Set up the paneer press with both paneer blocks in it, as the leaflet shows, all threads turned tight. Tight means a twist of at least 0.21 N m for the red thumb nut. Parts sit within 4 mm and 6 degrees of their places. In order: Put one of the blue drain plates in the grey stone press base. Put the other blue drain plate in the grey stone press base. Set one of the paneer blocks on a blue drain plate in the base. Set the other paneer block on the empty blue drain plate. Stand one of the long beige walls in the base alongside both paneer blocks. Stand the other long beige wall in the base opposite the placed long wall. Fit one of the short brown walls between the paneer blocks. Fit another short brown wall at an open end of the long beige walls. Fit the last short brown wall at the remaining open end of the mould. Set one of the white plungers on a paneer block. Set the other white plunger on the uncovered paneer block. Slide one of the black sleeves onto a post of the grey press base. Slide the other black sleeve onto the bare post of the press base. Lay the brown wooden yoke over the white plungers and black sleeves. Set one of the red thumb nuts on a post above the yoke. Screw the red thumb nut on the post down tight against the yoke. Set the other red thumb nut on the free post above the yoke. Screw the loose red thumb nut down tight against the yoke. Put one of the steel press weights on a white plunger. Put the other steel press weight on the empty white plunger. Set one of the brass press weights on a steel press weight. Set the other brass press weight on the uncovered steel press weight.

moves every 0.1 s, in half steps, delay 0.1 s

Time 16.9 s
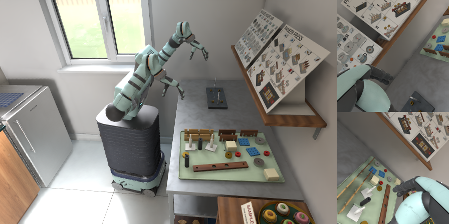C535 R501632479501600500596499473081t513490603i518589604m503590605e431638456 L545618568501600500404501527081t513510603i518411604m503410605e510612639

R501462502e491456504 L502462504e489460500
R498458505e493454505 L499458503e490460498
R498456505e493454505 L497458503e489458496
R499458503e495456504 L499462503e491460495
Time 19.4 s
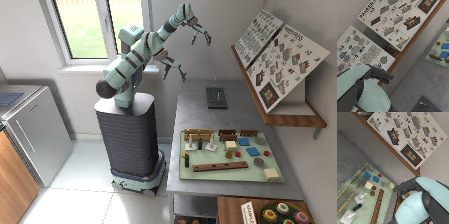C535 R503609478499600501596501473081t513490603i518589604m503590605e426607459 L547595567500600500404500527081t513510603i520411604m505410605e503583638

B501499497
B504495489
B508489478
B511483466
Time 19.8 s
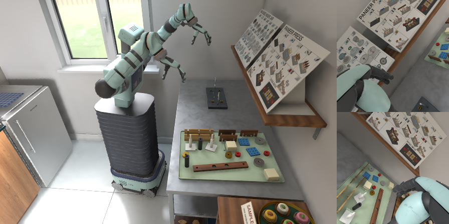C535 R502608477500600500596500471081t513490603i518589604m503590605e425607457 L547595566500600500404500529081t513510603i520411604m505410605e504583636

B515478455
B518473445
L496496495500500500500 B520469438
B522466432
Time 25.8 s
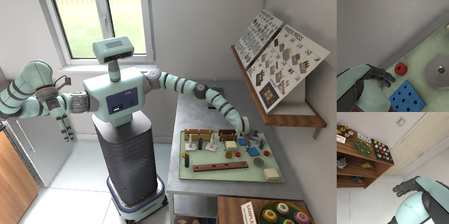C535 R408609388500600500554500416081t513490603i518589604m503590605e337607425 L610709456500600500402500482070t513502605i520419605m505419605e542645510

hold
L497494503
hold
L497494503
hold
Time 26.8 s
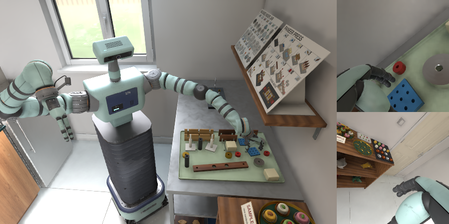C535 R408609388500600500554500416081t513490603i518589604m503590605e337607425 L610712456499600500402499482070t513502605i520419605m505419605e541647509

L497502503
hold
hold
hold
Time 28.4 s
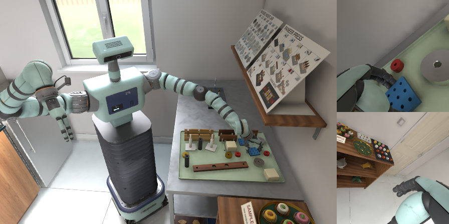C535 R408609388500600500554500416081t513490603i518589604m503590605e337607425 L610714457500600500402500482053t512492605i520428605m506426605e541648509

L497468503t501489499i499509499
L497446503
L497428503
L497428503
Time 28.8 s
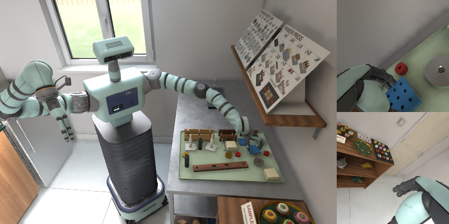C535 R409609388500600500554501416081t513490603i518589604m503590605e337607425 L610707456500600500402500482052t513493605i520429605m506428605e543643511

L497438503
L499462503
hold
hold
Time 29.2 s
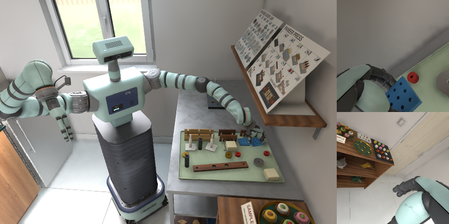C535 R408609388500600500554500416081t513490603i518589604m503590605e337607425 L610695457500600500402500482052t513493605i520429605m506428605e544637514

hold
L497496503
B502498506
B505494517
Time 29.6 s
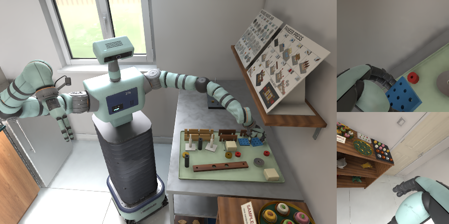C535 R409609388500600500554500416081t513490603i518589604m503590605e337607425 L610695457500600500402500482052t513493605i520429605m506428605e544637514

B509490530
B513486541
B517483551
B519480559
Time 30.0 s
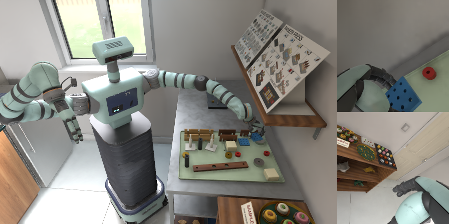C535 R419608383500600500561500421081t513490603i518589604m503590605e345607413 L614695469500600500404500474052t513493605i520429605m506428605e543637519

B521478566
B523477571
B524477574
B524477574
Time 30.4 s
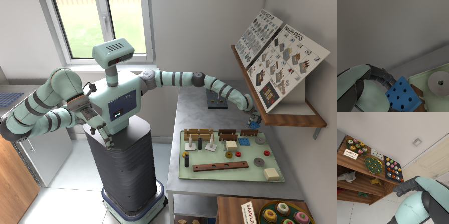C535 R446609373500600500576500435081t513490603i518589604m503590605e368607388 L619695496500600500411500455052t513493605i520429605m506428605e540637532

B524476572
B523477569
B521479564
B518482557
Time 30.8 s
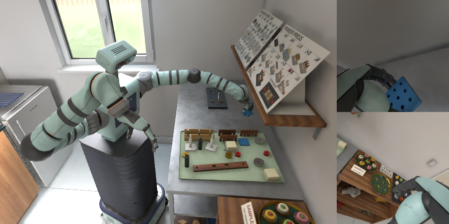C535 R478609369499600500588501453081t513490603i518589604m503590605e398607366 L619695528500600500423500436052t513493605i520429605m506428605e534637545

B515485547
B512488536
B508491526
B504495514
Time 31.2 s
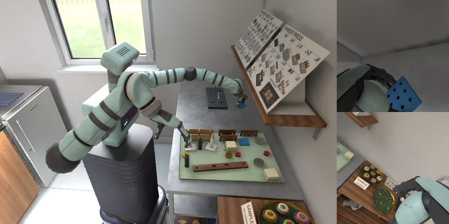C535 R499609370499600500594501467081t513490603i518589604m503590605e420607355 L615695549500600500434500425052t513493605i520429605m506428605e528637553

hold
hold
hold
hold
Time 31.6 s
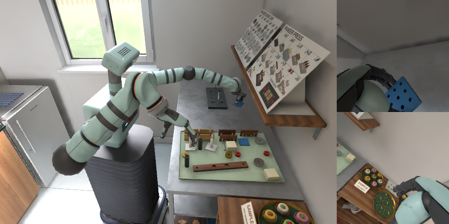C535 R502609371500600500595500470081t513490603i518589604m503590605e424607354 L614695552500600500436500423052t513493605i520429605m506428605e527637554

hold
hold
hold
hold
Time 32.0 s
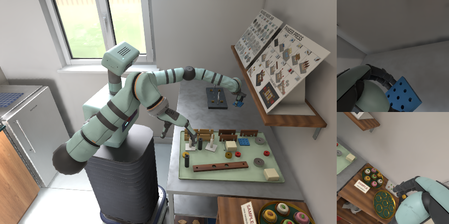C535 R502609371499600500595501469081t513490603i518589604m503590605e424607354 L614695552500600500436500424052t513493605i520429605m506428605e527637554

L487488521
L480484539500502500500
L477490547500516500500
L477498552500530500500
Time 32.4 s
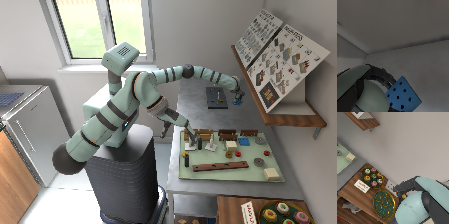C535 R502609371500600500595500470081t513490603i518589604m503590605e424607354 L612694556500600500435500424052t513493605i520429605m506428605e525635559

L475504557500536500500
L471508563498536501500
L469510570498536501500
L467514575499536498500
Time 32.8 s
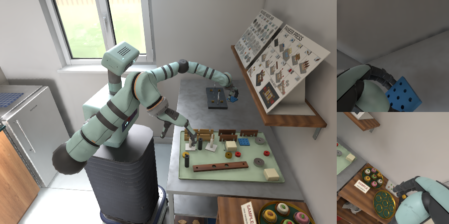C535 R502609371500600500595500469081t513490603i518589604m503590605e424607354 L607695569500600500418500443052t513493605i520429605m506428605e517633575

L466514578499536498500
L464512579500536500500
L464514577500536500500
L465514574500536500500
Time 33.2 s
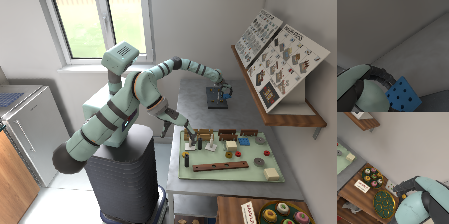C535 R502609371500600500595500469081t513490603i518589604m503590605e424607354 L600699586500600500405500468052t513493605i520429605m506428605e507633588

L469512570500536500500
L471512565500538500500
L474510555501536502500t502488499i500507500m499504500
L477510547500532500500
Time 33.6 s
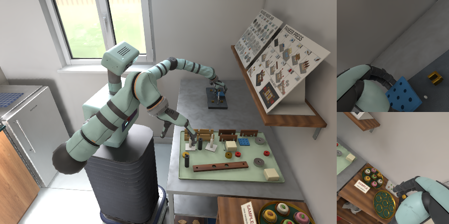C535 R502609371500600500595500469081t513490603i518589604m503590605e424607354 L593703602500600500400500495052t513493605i520429605m506428605e500636594

L481514541499520498500
L481516537502506499500
L487508521
hold
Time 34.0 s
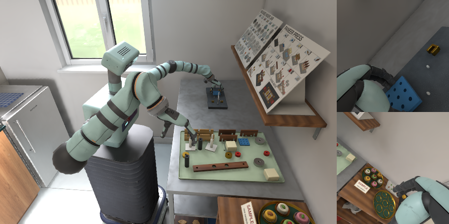C535 R502609372499600500595500469081t513490603i518589604m503590605e424607354 L589707612500600500401500510052t514492605i520429605m505428605e499642595

L497496499
hold
hold
L497498499
L498500501502500499500t500488499i499508500m500505499
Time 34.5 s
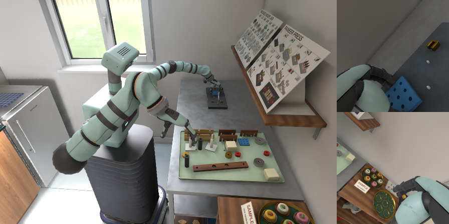C535 R502609372499600500595500469081t513490603i518589604m503590605e424607354 L589707613500600500401500510052t514492605i520429605m505428605e499642595

L498504501
L497506499
L497504499
hold
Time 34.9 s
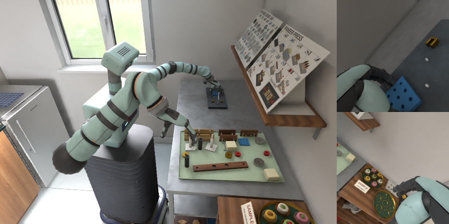C535 R502609372500600500595500469081t513490603i518589604m503590605e424607354 L589709613500600501401500510052t513493605i520429605m505428605e499643595

hold
hold
hold
L499496498
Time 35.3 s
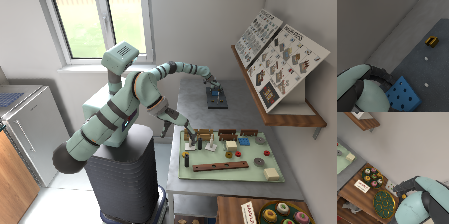C535 R502609372500600500595500469081t513490603i518589604m503590605e424607354 L589709613500600501401500510052t513493605i520429605m505428605e500644595

hold
L499494498t499488499m501504500
hold
hold
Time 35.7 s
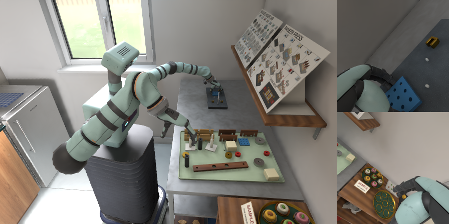C535 R502609372500600500595500469081t513490603i518589604m503590605e424607354 L589709613500600501401500510052t513493604i520429605m505428605e500644595

L497498499t500491500i500505500m500503500
Lt500497500i500502500m500501500
Lt500501500i500499500m500499500
R497498499
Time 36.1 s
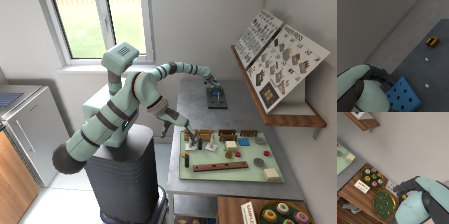C535 R502609371500600500595500469081t513490603i518589604m503590605e424607354 L589709613500600501401500510054t512494604i520428605m506428605e500644595

Lt501501500i500498500m500498500
Lt501502500i500497500m500497500
Lt500506500i500494500m500493500
L497494499t500507500i500493500m499491500
L497478499m499492500
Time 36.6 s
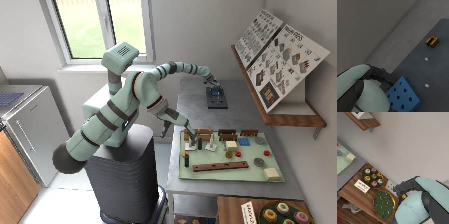C535 R502609371500600500595500469081t513490603i518589604m503590605e424607354 L589709613500600501401500510060t513497605i520425605m506424605e500644595

L497458499m500497500
L497432499m500501500
L496412495e491450504
L496402486
